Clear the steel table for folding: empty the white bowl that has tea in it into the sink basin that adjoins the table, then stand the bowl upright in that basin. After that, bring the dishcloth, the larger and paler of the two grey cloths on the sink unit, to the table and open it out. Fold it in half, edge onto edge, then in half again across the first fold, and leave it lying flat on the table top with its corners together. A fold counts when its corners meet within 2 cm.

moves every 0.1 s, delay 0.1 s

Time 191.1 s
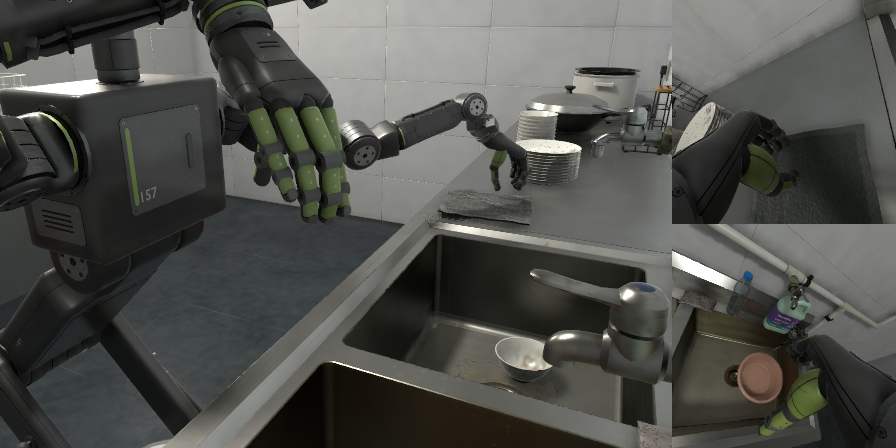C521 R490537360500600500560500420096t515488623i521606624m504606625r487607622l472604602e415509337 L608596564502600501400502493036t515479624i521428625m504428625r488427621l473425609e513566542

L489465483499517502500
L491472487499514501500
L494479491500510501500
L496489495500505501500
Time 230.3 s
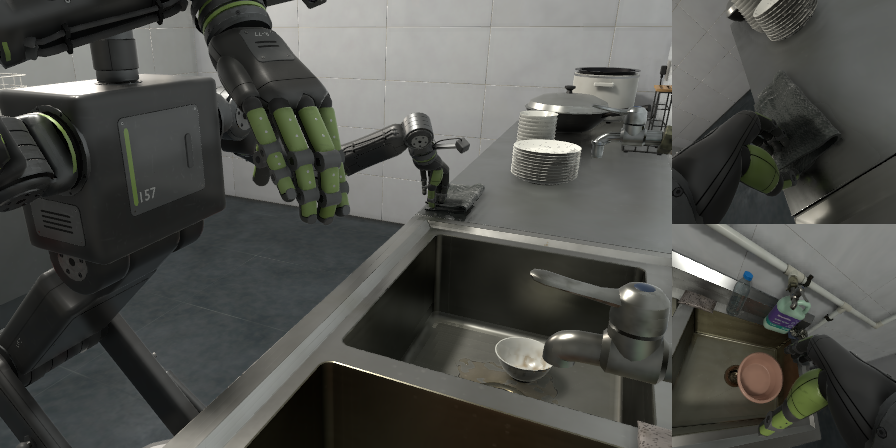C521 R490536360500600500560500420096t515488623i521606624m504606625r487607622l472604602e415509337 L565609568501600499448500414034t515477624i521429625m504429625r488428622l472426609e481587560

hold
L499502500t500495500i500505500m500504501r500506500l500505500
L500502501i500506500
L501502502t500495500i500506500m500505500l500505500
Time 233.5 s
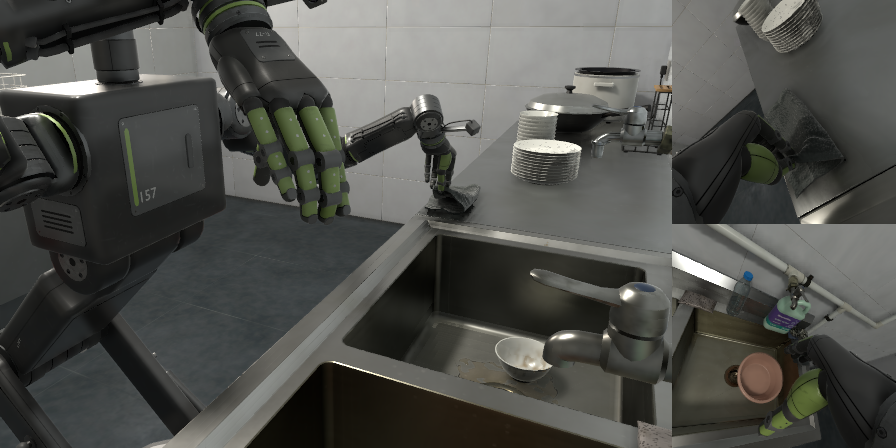C521 R490536360500600500560500420096t515488623i521606624m504606625r487607622l472604602e415509337 L568598566501600501452501412000t515462625i521448626m503450624r487453621l473451609e488581560

L494514495501497499500
L495514498501497500500
L496513498501498500500
L497511498501498500500
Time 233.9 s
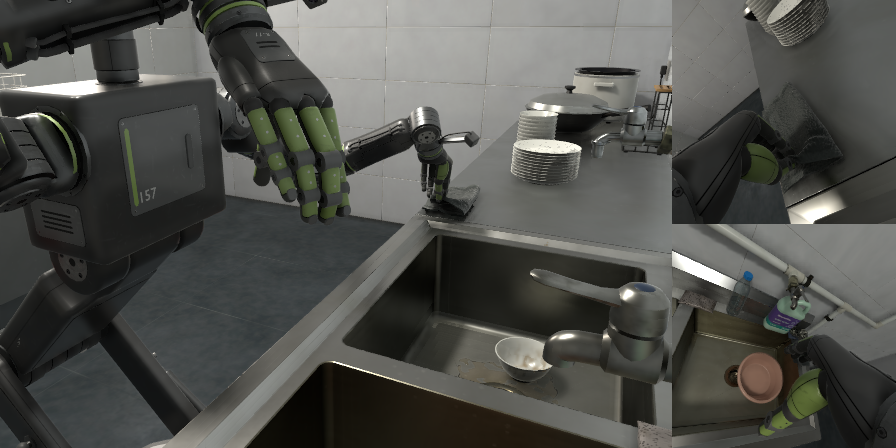C521 R490536360500600500560500420096t515488623i521606624m504606625r487607622l472604602e415509337 L566604564502600504457504410000t515462625i521448626m503450624r487453621l473451609e486585558

L498506498
L498501499
hold
hold
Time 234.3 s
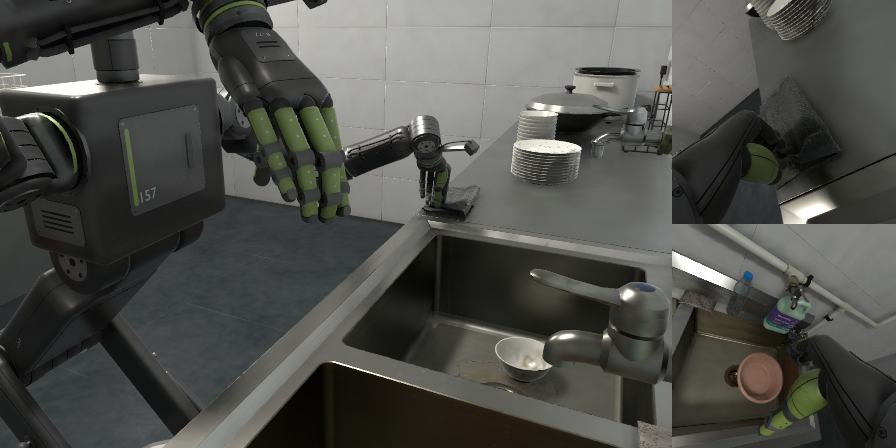C521 R490536360500600500560500420096t515488623i521606624m504606625r487607622l472604602e415509337 L566607563502600505459505409000t515462624i521448626m503450624r487453621l473451609e485587558

Lt506459477m502510495
Lt504470485i498516492m502503497r499494501l498494501
Lt501495496i499497498m501489500r499486501l497485501
Lt500514500i500484499m500484500r499478500l499480500
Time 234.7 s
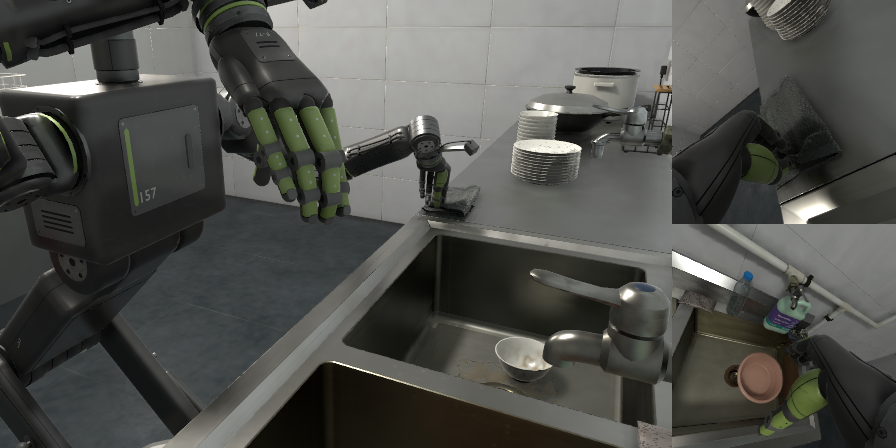C521 R490536360500600500560500420096t515488623i521606624m504606625r487607622l472604602e415509337 L566607563502600504459505409000t515462624i521447626m504450625r487452622l472450610e485587558

Lt501518500i502482500m500485500r500484500
Lt501520501i501482499m500485500r501491499l501491499
Lt500509501i500492500m500492501r501494500l501493499
Lt500502501i500499500m500496501
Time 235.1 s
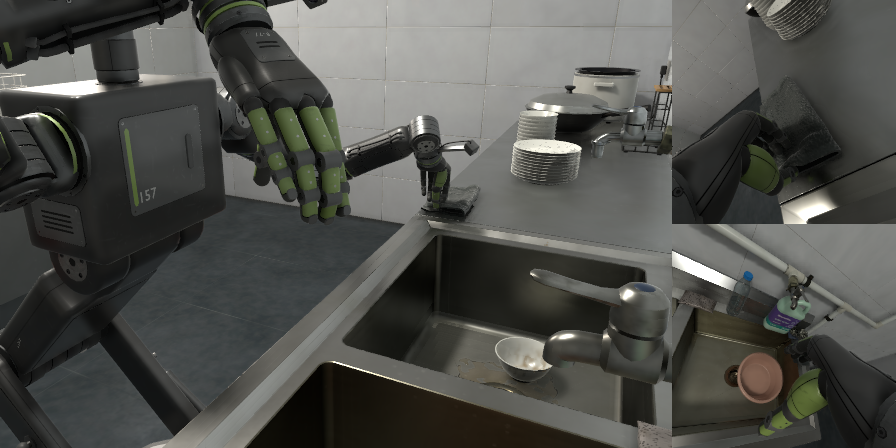C521 R490536360500600500560500420096t515488623i521606624m504606625r487607622l472604602e415509337 L566607563502600504459505409031t515477624i521429626m504432625r487432622l471431610e485587558

Lt500498500l501497500
Li500502500m500501500
hold
hold
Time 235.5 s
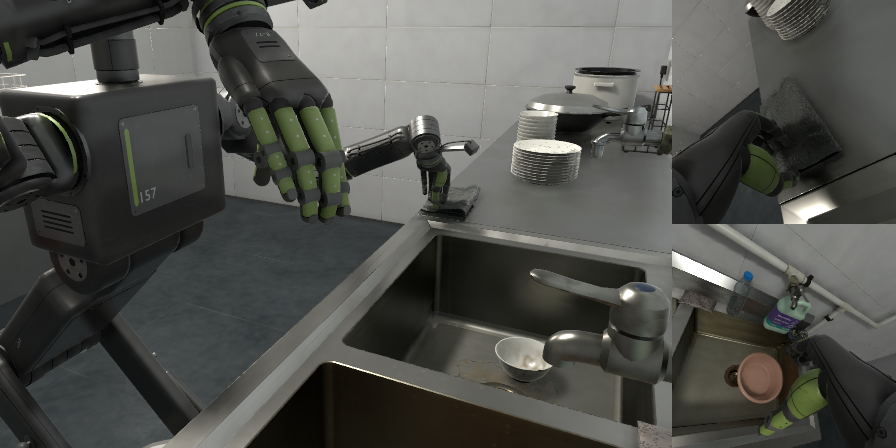C521 R490536360500600500560500420096t515488623i521606624m504606625r487607622l472604602e415509337 L566607563502600504459505409035t516478624i521428626m504428625r487428622l472426609e485587558

hold
hold
hold
hold
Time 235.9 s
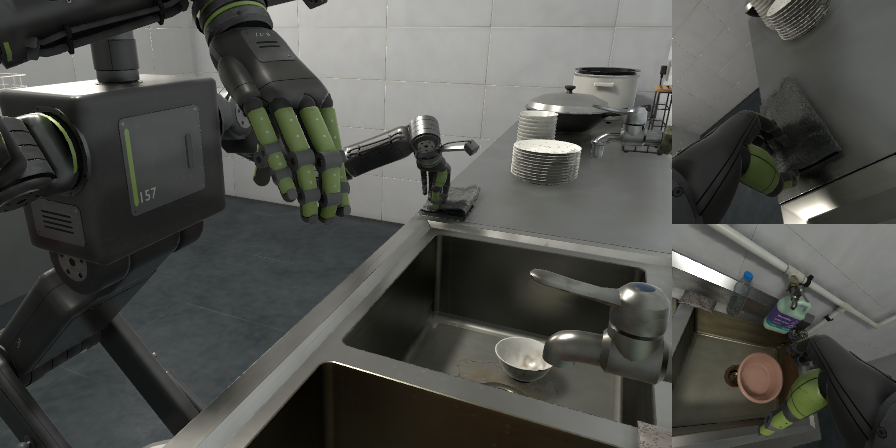C521 R490536360500600500560500420096t515488623i521606624m504606625r487607622l472604602e415509337 L566607563502600504459505409034t516478624i521429625m504428625r487428622l472426609e485587558

hold
hold
hold
hold
